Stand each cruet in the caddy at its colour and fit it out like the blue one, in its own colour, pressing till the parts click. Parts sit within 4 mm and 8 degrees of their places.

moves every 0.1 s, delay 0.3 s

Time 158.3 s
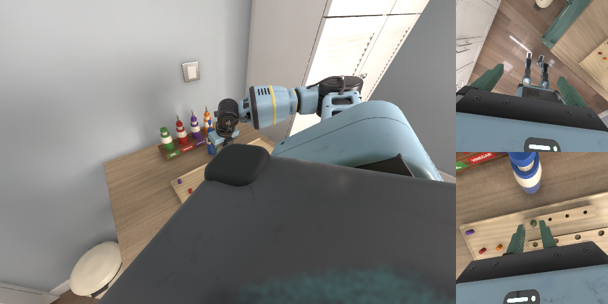C542 R492616380484596523582500558030e575546356 L421540238501600501550499586110e395519173 E440542

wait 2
R500505500
R500510500
R500516500
R500520500
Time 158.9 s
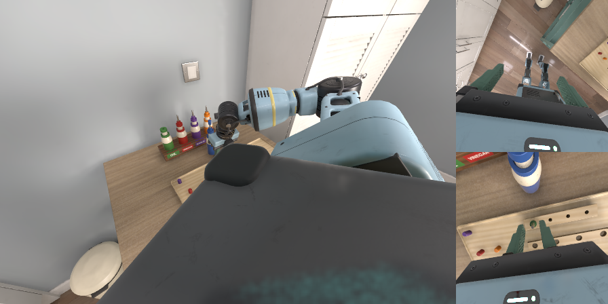C542 R492618380484596523582500558030e575546356 L421540238501600501550499586110e395519173 E440542

R500519499
R501515499
R500510500
R500506500
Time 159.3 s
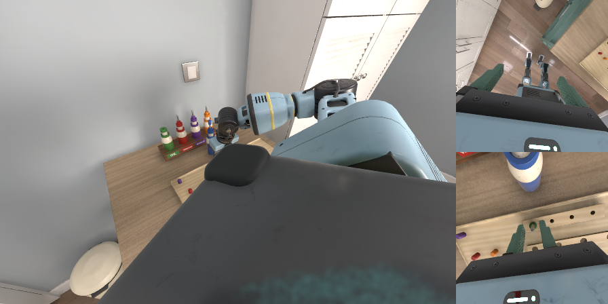C542 R492624380484596523582500558030e574548357 L421540238501600501550499586110e395519173 E440542

R500503500
hold
hold
R500500500499500500470
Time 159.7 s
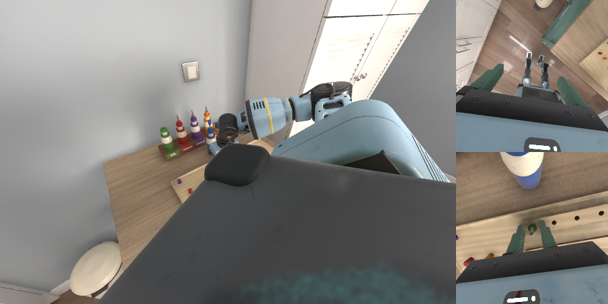C542 R492629380484596523582500558030e573550357 L421540238501600501550499586110e395519173 E440542

hold
R500500500500500500500
hold
R500497500
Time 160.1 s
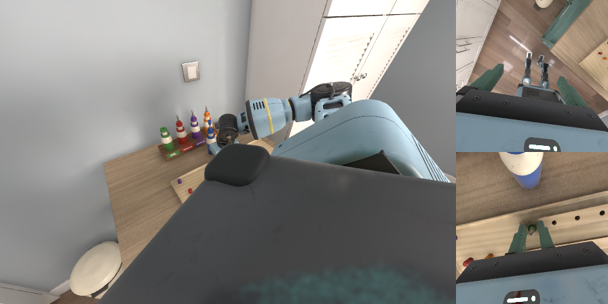C542 R492629380484596522582500558018e573550357 L421540238501600501550499586110e395519173 E440542

R500492500
R496482501
R490472503
R479467507
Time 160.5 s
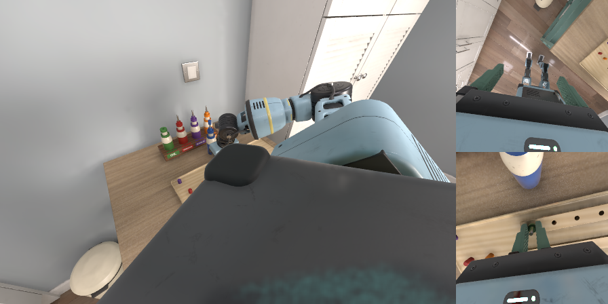C542 R492628380484596522582500558016e573550357 L421540238501600501550499586110e395519173 E440542

R468469511
R459473513
R455476514501500500500
R454478515
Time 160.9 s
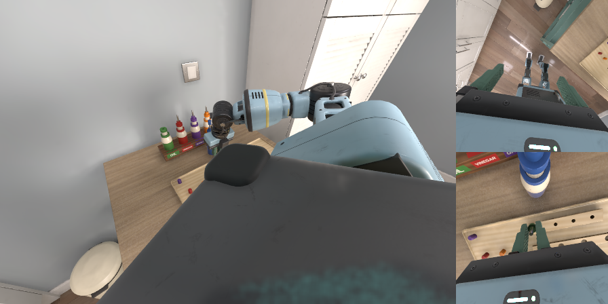C542 R484615383484596522582500558016e568553359 L421540238501600501550499586110e395519173 E440542

R454478515
R454478514e448510505
R454478514
R454478514
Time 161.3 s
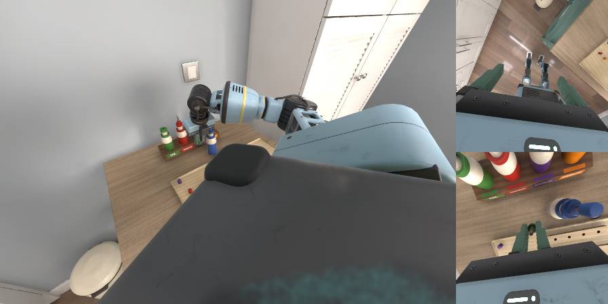C542 R467606388484596522582500558016e554563362 L421540238501600501550499586110e395519173 E440542

R455479514
R459481513
R464483511
R470486509
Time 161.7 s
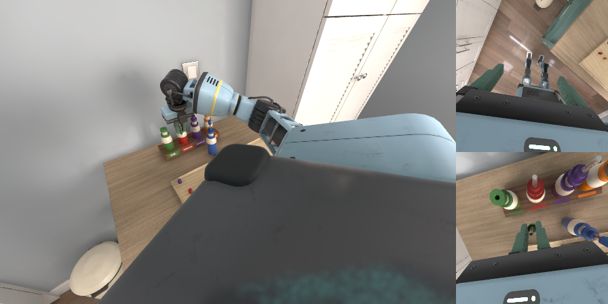C542 R448596394484596522582500558016e531565363 L422540238501600501550499586110e396519173 E440542

R476489508
R483492506
R490495504501500500500
R495498502
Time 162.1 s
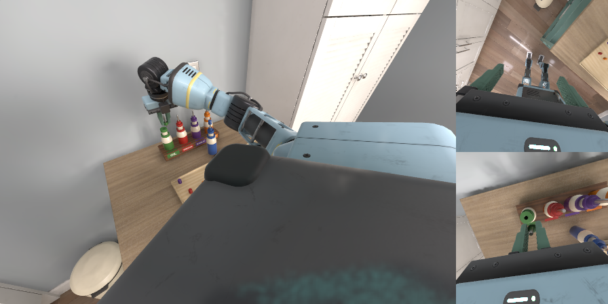C542 R432589398484596522582500558016e509560359 L422540238501600501550499586110e396519173 E440542

R498499501
hold
hold
hold
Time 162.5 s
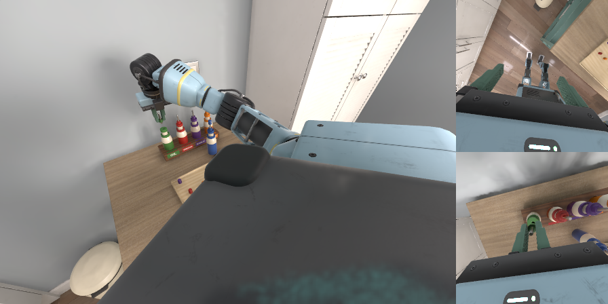C542 R429588400484596522582500558016e505558358 L422540238501600501550499586110e395519173 E440542

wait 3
R500506500
R500513500
R499517501
R499516501
R500516500
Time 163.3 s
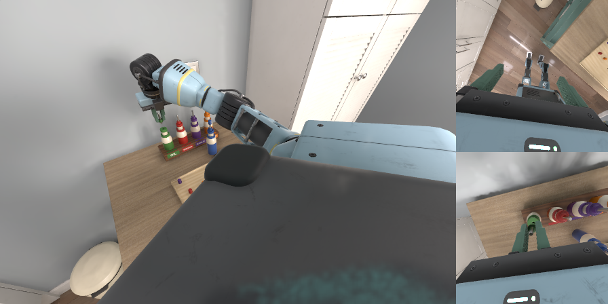C542 R429588400484596522582500558016e505558358 L422540238501600501550499586110e395519173 E440542

R500515500
R501515500
R501515499
R500516500
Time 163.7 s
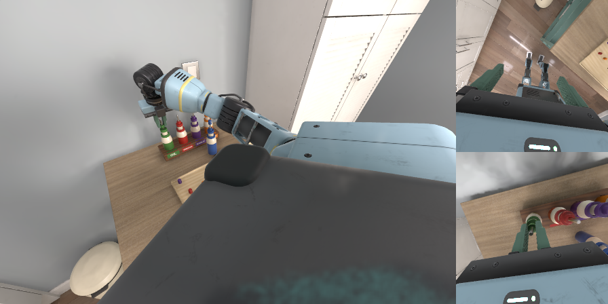C542 R429595400484596522582500558016e506562358 L422540238501600501550499586110e395519173 E440542

hold
hold
hold
R500507500
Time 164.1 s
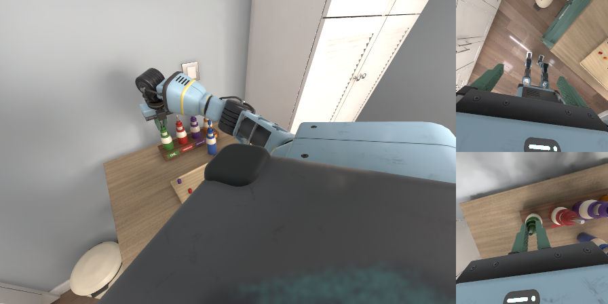C541 R428598400483596524582500558016e507563359 L421540238501600501550499586110e395519173 E440542

R500502500499500499514
R500501500
hold
hold
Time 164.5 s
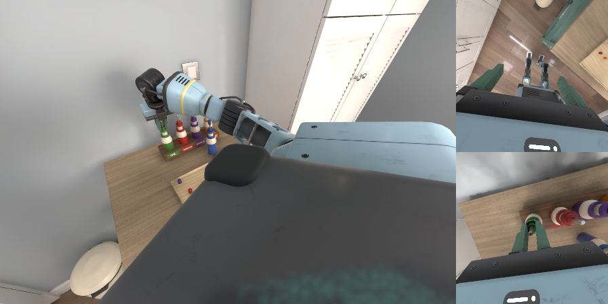C542 R429598400484596523582500558022e507563358 L422540238501600501550499586110e395519173 E440542

R500499500
R500494501
R500487501
R500478500
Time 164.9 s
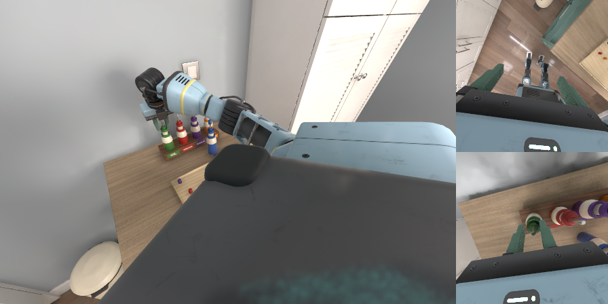C542 R429598400484596523582500558030e507563358 L422539238501600501550499586110e395519173 E440542

R501473498
R503478494
R507491488
R514507478499500499500
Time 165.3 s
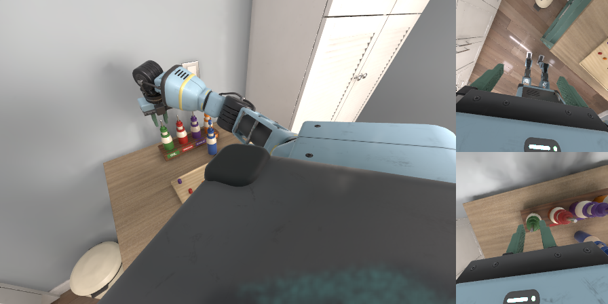C542 R429591400484596523582500558030e506560358 L422539238501600501550499586110e396519173 E440542

R520518468498500499497
R524526462497500498500
R525529459496500498500
R526530458496500498500
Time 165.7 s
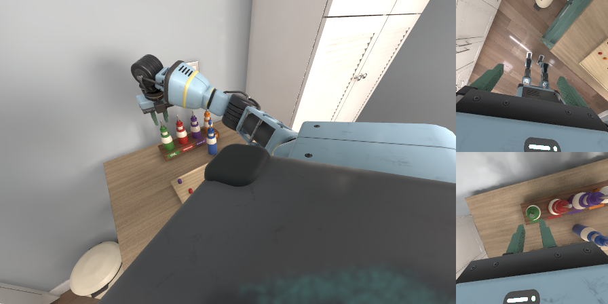C542 R433589393484596522582500558029e510560360 L422540238501600501550499586110e396519173 E440542

R526530459496500498500
R526530458496500497500
R525530458497500497500
R525530458497500498500
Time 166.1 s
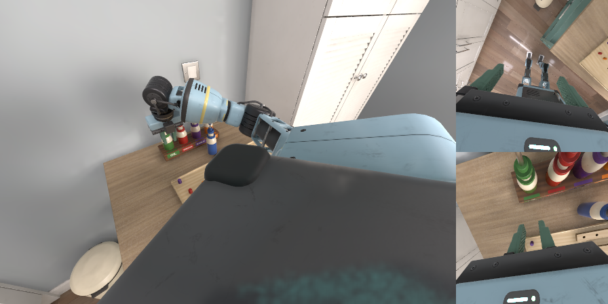C542 R445602373487598518582500558027e527569362 L422540238501600501550499586110e396519173 E440542

R524529460496500498500
R523526463496500498500
R520522468497500498500
R516518474
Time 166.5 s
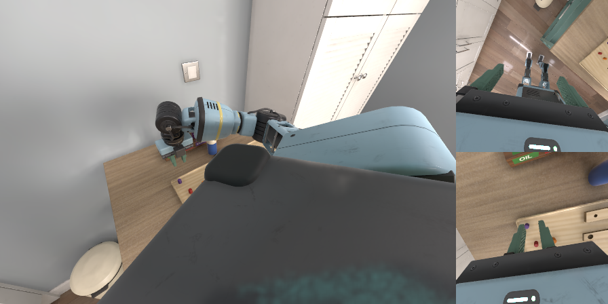C542 R454613358490598515582500558027e534573361 L422540238501600501550499586110e395519173 E440542

R512514480
R508509487
R504505493
R502503497
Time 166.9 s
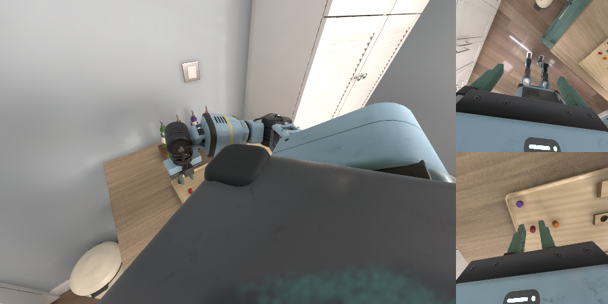C542 R462622345492599512582500558027e540576360 L422540238501600501550499586110e395519173 E440542

hold
hold
R500500500
hold
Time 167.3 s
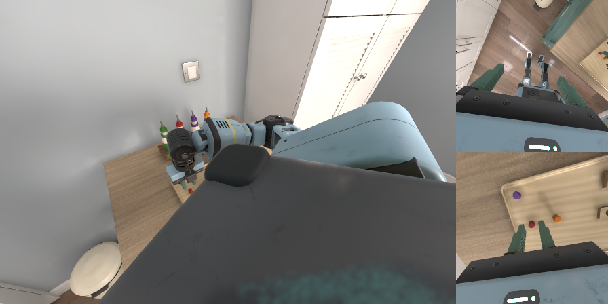C542 R464624342492599512582500558027e541577360 L422540238501600501550499586110e395519173 E440542

hold
R500506498
R499512497
R499516497
R500516498
R501513499
R500508500
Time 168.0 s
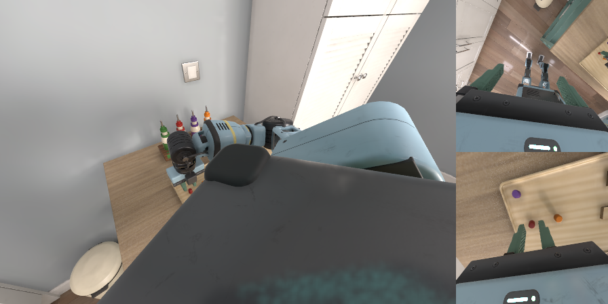C542 R464627342492599512582500558027e541578359 L422540238501600501550499586110e395519173 E440542

R500504500
hold
hold
R500500500500500500473
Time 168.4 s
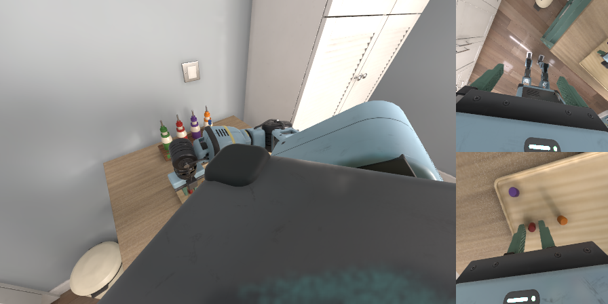C542 R464632341492599512582500558027e541580358 L422540238501600501550499586110e395519173 E440542

hold
hold
hold
hold
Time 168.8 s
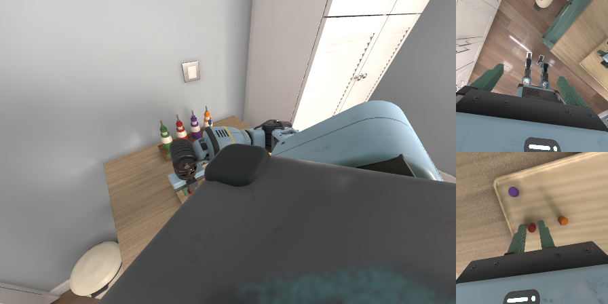C542 R464632341492599512582500558019e541580358 L422540238501600501550499586110e395519173 E440542

hold
R499494502
R498487506
R495479517
R492473529
R489469539
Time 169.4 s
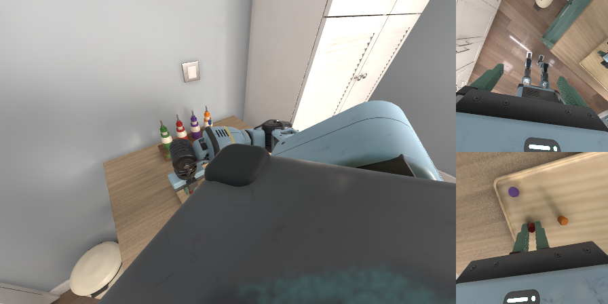C542 R463631342492599512582500558014e541579359 L422540238501600501550499586110e395519173 E440542

R488469543
R487469545
R487469545
R486468545
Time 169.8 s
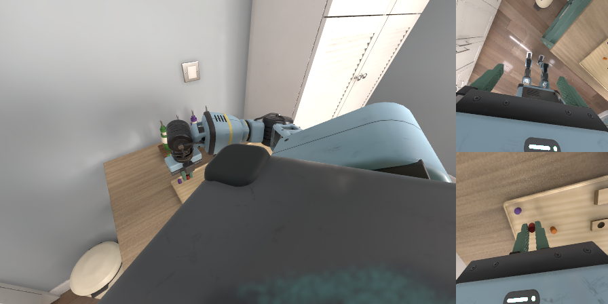C542 R460621352492599511582500558014e540575360 L422540238501600501550499586110e395519173 E440542

R487469545
R487469545501500500500
R487468546
R486468545
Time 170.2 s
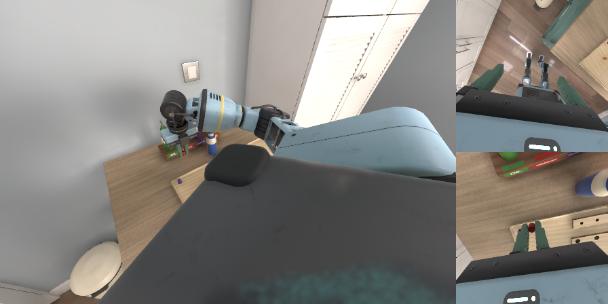C542 R455607372492599511582500558014e535570362 L422540238501600501550499586110e395519173 E440542

R487469544
R488472539
R489476535
R491480529
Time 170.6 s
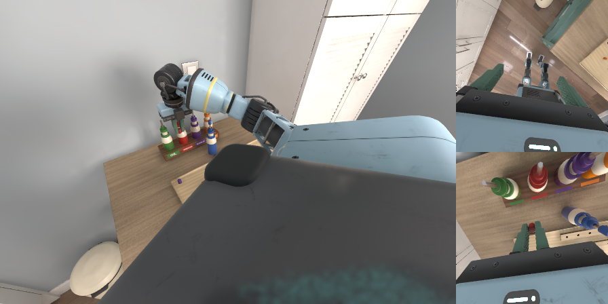C542 R450593391492599510582501558014e524563362 L422540238501600501550499586110e395519173 E440542

R494484523
R496490515
R497495509
R499498504
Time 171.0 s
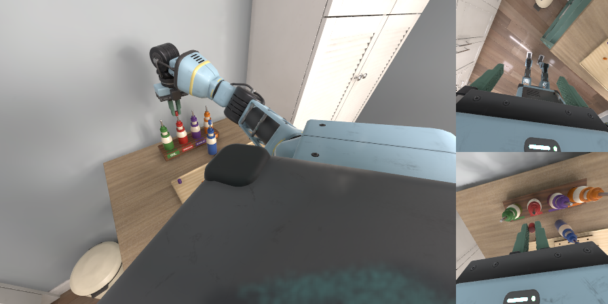C542 R445582407492599510581501558014e509552360 L422540238501600501550499586110e396519173 E440542

R499499502501500500500
hold
hold
hold
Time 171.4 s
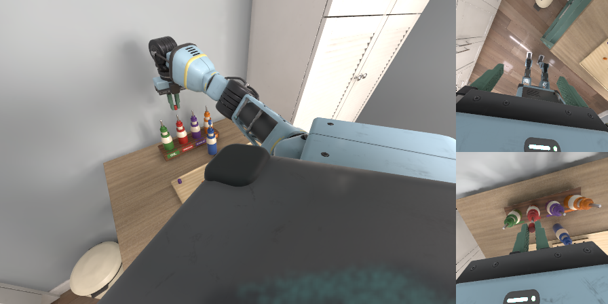C542 R444580410492599511581501558014e507550359 L422540238501600501550499586110e395519173 E440542

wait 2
R500504500
R501509499
R501514499
R500516500
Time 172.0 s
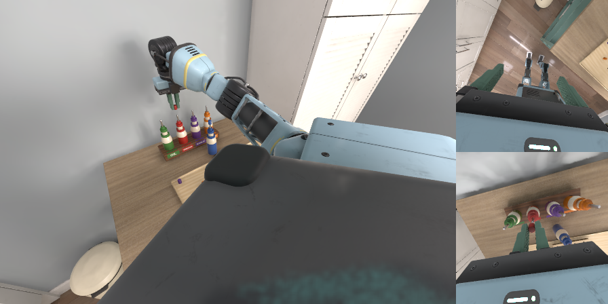C542 R444580410492599512582500558014e507550359 L422540238501600501550499586110e395519173 E440542

R500514500
R500513500
R500513500
R501515500
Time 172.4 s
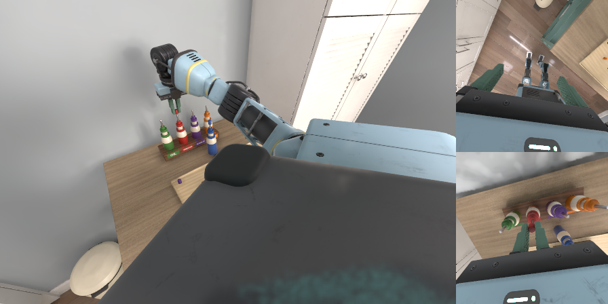C542 R444586410492599511582500558014e508554360 L422540238501600501550499586110e395519173 E440542

R501514500
R500517500499500499500
R500518500
hold
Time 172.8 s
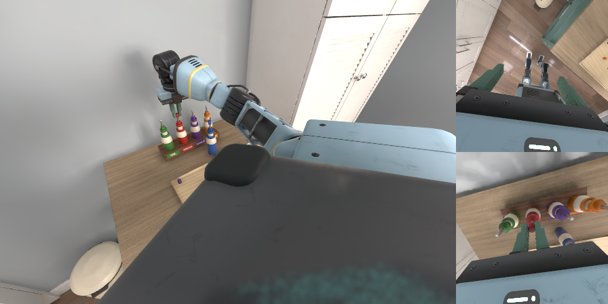C542 R444589410491599512582500558014e509556360 L421540238500600501550499586110e395519173 E440542

hold
hold
R501507500
R500502501499500498514
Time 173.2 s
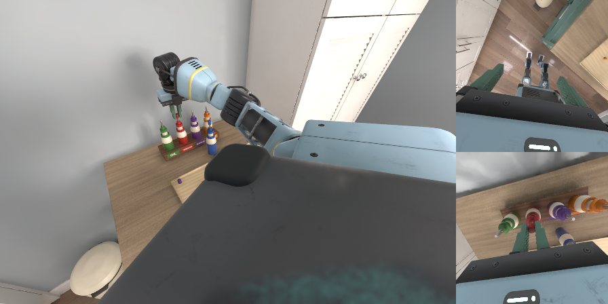C541 R444591411491599512582501558014e509556361 L421540238501600501550499586110e395519173 E440542

R500501501
hold
hold
R500498499
R500494500
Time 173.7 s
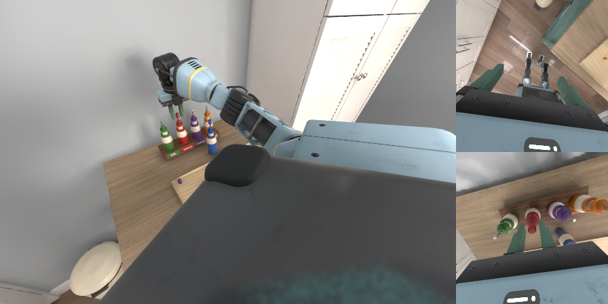C542 R445591410492599512582500558028e509556360 L422540237501600501550499586110e396519173 E440542

R500489500
R502484497
R504484492
R509494483
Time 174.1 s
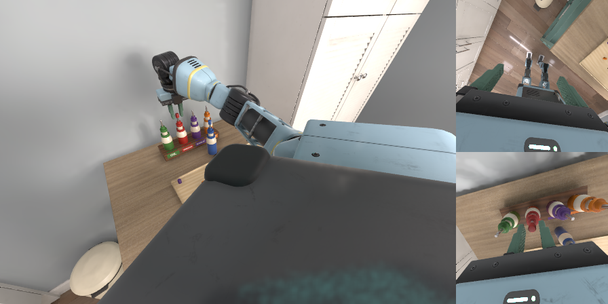C542 R444589410492599512582500558028e509555360 L422539238501600501550499586110e396519173 E440542

R514508473500500501500
R519520465
R522525460500500501500
R522528459501500501500
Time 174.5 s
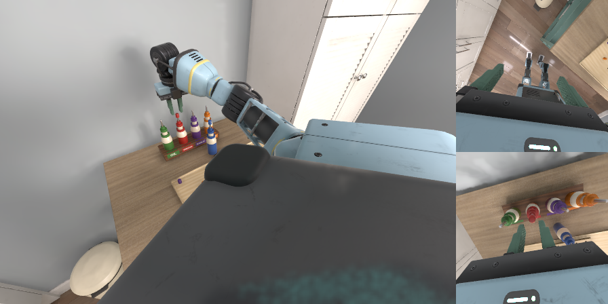C542 R446584406492599512582500558028e512555361 L422539238501600501550499586110e396519173 E440542

R521529459
R521529459500500501500
R521528459
R522528459500500501500
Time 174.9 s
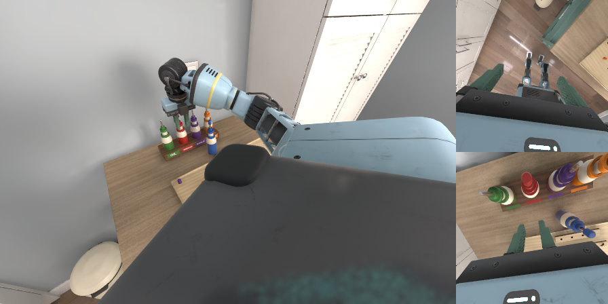C542 R456595389490599514582499558028e534565363 L422539238501600501550499586110e395519173 E440542

R521528459
R521527460500500501500
R520526461
R518523466500500500500
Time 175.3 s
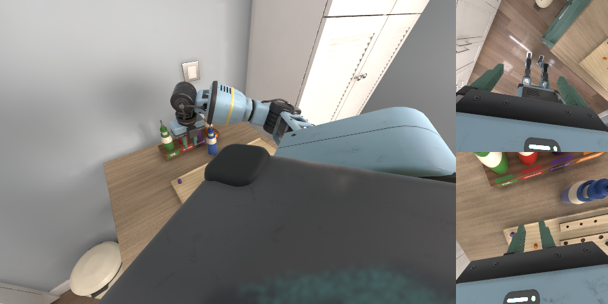C542 R463605374489598515582500558028e545566363 L422540238501600501550499586110e395519173 E440542

R515521472500500500500
R511519478
R509516484500500500500
R505512491
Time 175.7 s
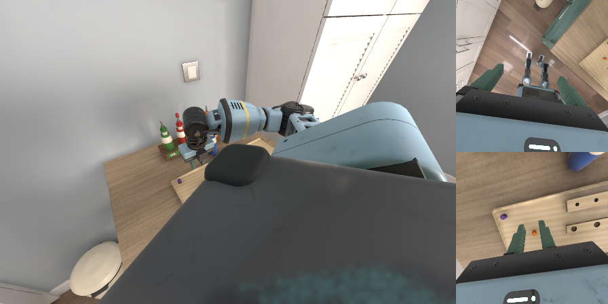C542 R472617356488598517582500557028e555567361 L422540238501600501550499586110e395519173 E440542

R502508496
R500504499
R500501500
hold
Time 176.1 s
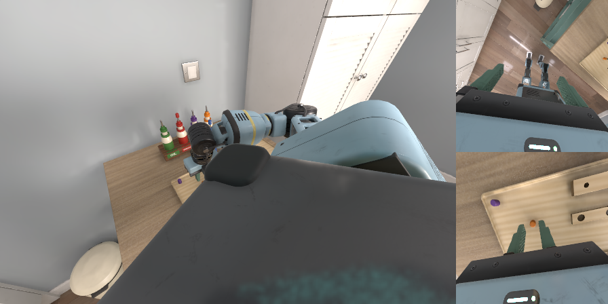C542 R475623350488598517582500557028e556567360 L422540238501600501550499586110e395519173 E440542

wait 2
R500506501
R500512501
R500517501
R500517500
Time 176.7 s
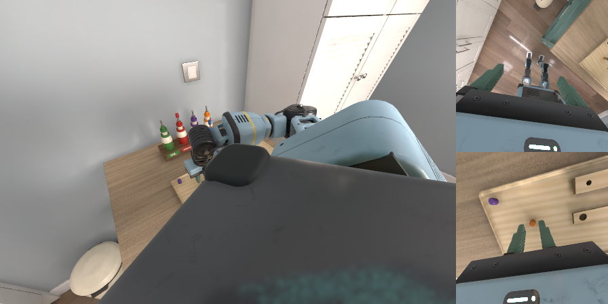C542 R475624350488598517582500558028e557568360 L422540238501600501550499586110e395519173 E440542

R500513500
R500508500
hold
hold
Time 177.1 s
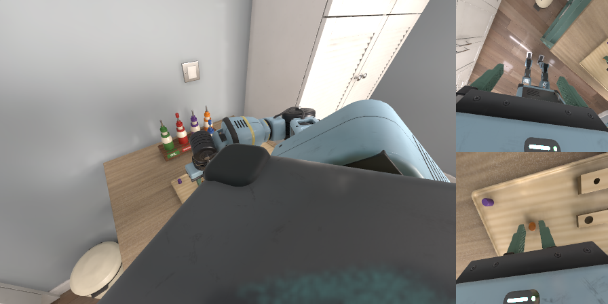C542 R475631350488598517582500558028e556570360 L422540238501600501550499586110e395519173 E440542

R500500500
R500500500500500500472
hold
hold
hold
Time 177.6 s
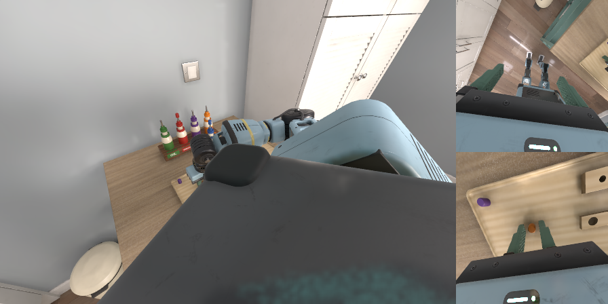C542 R475632350488598517582500558028e556571359 L422540238501600501550499586110e395519173 E440542

hold
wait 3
R500494500
R500486501
R500473503
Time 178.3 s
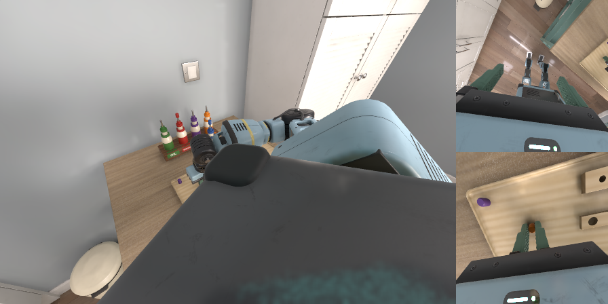C542 R475632350488598517582500557014e556571359 L422540238501600501550499586110e395519173 E440542

R500462506
R499453512
R499451518
R499453527
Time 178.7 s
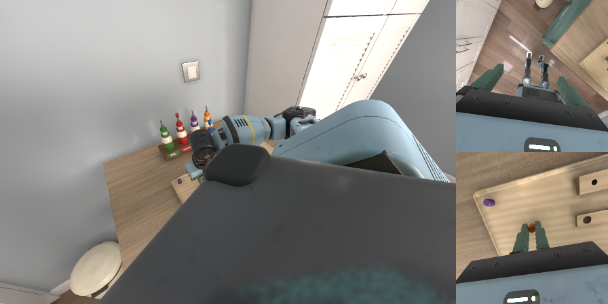C542 R475626351488598517582500558014e557568360 L422540238501600501550499586110e395519173 E440542

R499458533e501485502
R499463539e499487502
R499467544501500500500
R499475547
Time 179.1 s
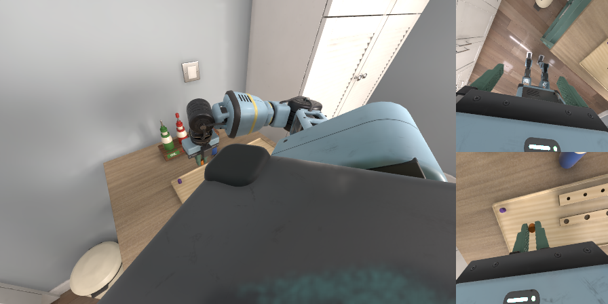C542 R475605358488598517582500558014e557562361 L422540238501600501550499586110e395519173 E440542

R499477551
R499482552
R498485554
R498487554
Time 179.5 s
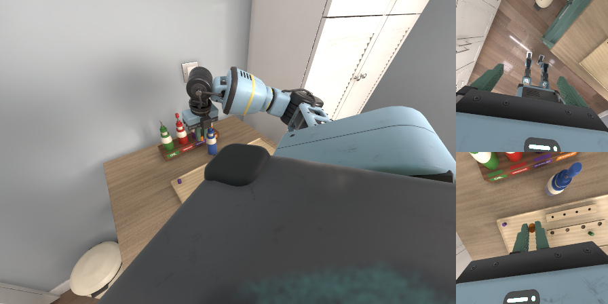C542 R475591377488598516582500558014e555558362 L421540238501600501550499586110e395519173 E440542

R498487555
R499488554
R499488553
R499489549
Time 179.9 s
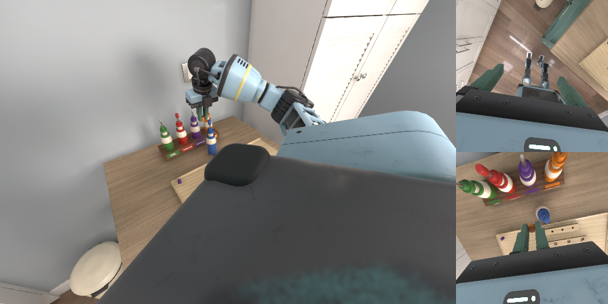C542 R474584399488598516582501558014e548558364 L421540238501600501550499586110e395519173 E440542

R498491543
R498495535502500499500
R499499527
R500502516
